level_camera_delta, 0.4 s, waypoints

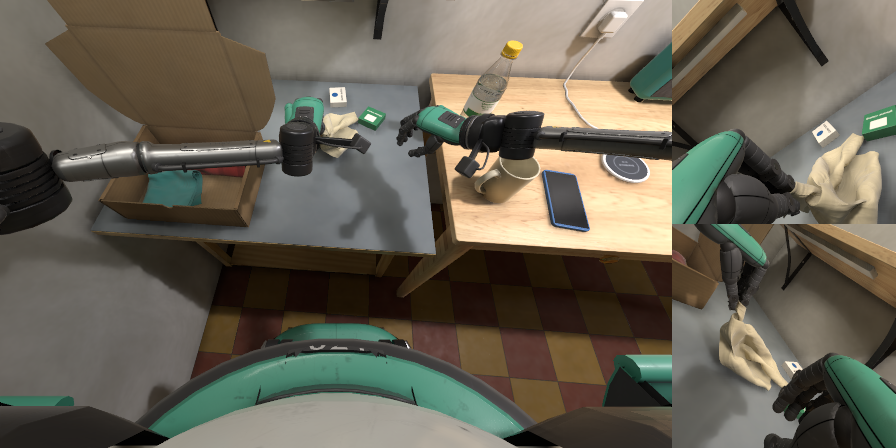R 166 442 427, -28 92 28, -65 -39 65, 20, tips 15 30 125, 21 64 126, 4 64 125, -13 65 121, -28 67 109. L -45 428 459, 0 90 44, 0 44 -90, 0, tips 15 -42 126, 23 -52 126, 5 -47 126, -13 -47 122, -27 -49 110. Base. Head 0 55. Camera 543, 0 89 45, 100 0 0

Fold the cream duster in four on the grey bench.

R500500526500501500501t500500499i500500500m500500500r500499500l501500500 L500499500501500500500t503466484i496521491m499508495l500500500 B476500500
